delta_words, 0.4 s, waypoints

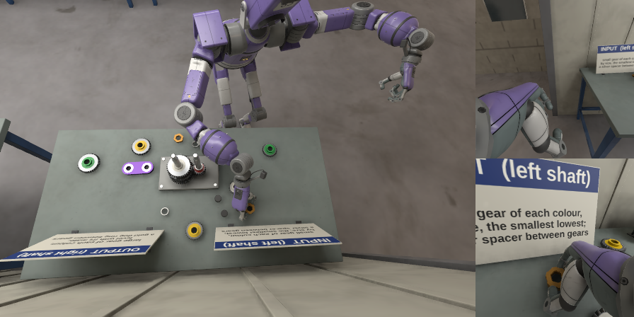R 108 938 128, 43 88 -22, -46 0 -89, 23, tips 17 20 106, 17 73 107, 6 44 64, -10 41 57. L 670 761 590, -46 87 -16, -34 0 94, 27, tips 17 -18 107, 17 -76 107, 7 -44 74, -10 -41 66. Base. Camera 944, 6 93 35, 100 -6 0

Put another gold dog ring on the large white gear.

R left 1 up 70 ccw 3 close 14t500507499i501492498m500500499r500501499 L right 0 open 1t500500500i500500500m500500499r500500500 B500500500
